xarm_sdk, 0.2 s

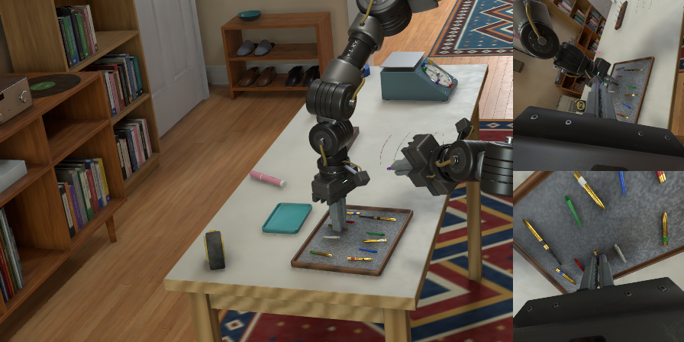R 556 -409 21, 0 0 -100, 91 42 0, 6. L 505 -236 197, 11 -93 -34, -41 27 -87, 3. Camera 1341 1045 878, -36 -85 -40, -89 43 -12
right.set_servo_cartesian([556.4, -408.5, 21.3, 179.9, 0.3, 114.8])
right.set_gripper_position(43)
left.set_servo_cartesian([505.3, -236.0, 197.3, -111.3, -20.9, -165.4])
left.set_gripper_position(23)

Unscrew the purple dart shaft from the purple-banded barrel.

right.set_servo_cartesian([556.1, -408.6, 18.8, 179.7, 0.3, 114.8])
right.set_gripper_position(3)
left.set_servo_cartesian([505.5, -236.0, 197.2, -111.3, -20.9, -165.4])
left.set_gripper_position(2)
